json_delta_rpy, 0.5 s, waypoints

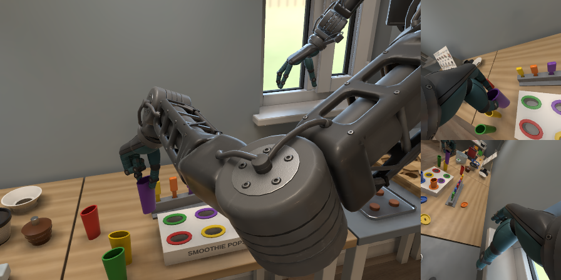R 354 -378 293, 0 0 -100, 91 42 0, 96, tips 15 -12 123, 21 106 124, 4 106 125, -13 107 122. L 572 237 193, 0 2 -100, -98 19 0, 14, tips 15 -26 124, 15 -64 126, 7 -45 63, -10 -42 56. Base. Camera 150 740 568, 41 -82 -40, -90 -43 -4

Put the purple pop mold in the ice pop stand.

{"right": {"position": {"x": 0.0, "y": -0.1, "z": 0.1}}, "left": {"position": {"x": -70.5, "y": -94.7, "z": -6.9}, "rotation": {"roll": -0.2, "pitch": 0.2, "yaw": -28.7}, "grip": 0.00, "thumb": {"thumb_x": 0.9, "thumb_y": -12.5, "thumb_z": -2.9}, "index": {"index_x": 1.7, "index_y": 12.0, "index_z": -3.3}, "middle": {"middle_x": 0.0, "middle_y": 0.0, "middle_z": -0.1}, "ring": {"ring_x": 0.0, "ring_y": -1.8, "ring_z": -0.6}}, "base": {"forward": -0.1, "left": -0.1, "turn_left": 0.0}}
